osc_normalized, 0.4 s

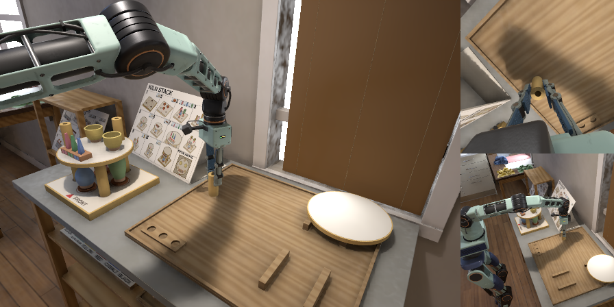R 668 -42 74, -1 0 -100, -38 -93 0, 30. Base. Camera 52 -542 539, 73 52 -44, 59 -81 2

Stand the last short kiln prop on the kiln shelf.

[0.000, 0.001, 0.025, 0.000, 0.000, 0.000, 0.71, 0.000, 0.000, 0.000]
